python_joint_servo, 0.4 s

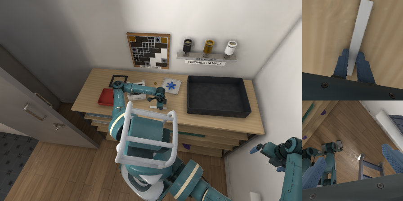R joints -2 117 18 98 119 -101 16, 362 -441 283, 0 0 -100, 0 -100 0, 110. L joints 75 57 -84 119 -101 88 4, 392 226 14, 0 0 -100, 84 54 0, 17. Torso joints 366. Base. Camera -67 -175 1055, 37 41 -84, 66 -75 -7
right.servo_j([-0.038, 2.041, 0.323, 1.706, 2.082, -1.755, 0.271])
right.gripper.move(0.110)
left.servo_j([1.303, 0.995, -1.458, 2.069, -1.756, 1.544, 0.072])
left.gripper.move(0.017)
torso.move(0.366)
base.move(0.000, 0.000, 0.000)

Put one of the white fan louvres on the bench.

right.servo_j([-0.039, 2.042, 0.323, 1.705, 2.083, -1.755, 0.271])
left.servo_j([1.299, 0.998, -1.460, 2.071, -1.761, 1.539, 0.072])
left.gripper.move(0.032)
